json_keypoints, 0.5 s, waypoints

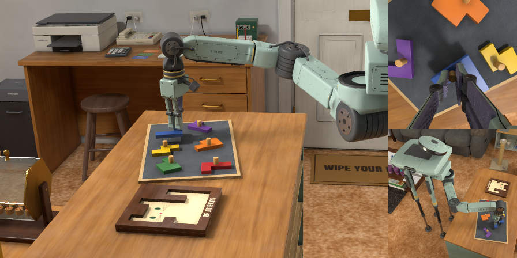R 776 -222 67, 0 0 -100, 33 94 0, 11. Base. Camera 290 1565 757, 22 -91 -36, -97 -21 -6
{"arm": {"points": [775.9, -221.4, 187.0, 771.0, -236.8, 67.0, 781.4, -207.1, 66.9]}, "base": [0.0, 0.0, 0.000]}

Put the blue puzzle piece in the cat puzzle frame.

{"arm": {"points": [744.7, -125.8, 227.0, 741.6, -136.0, 107.0, 748.3, -116.9, 106.9]}, "base": [0.2, 0.3, 0.000]}
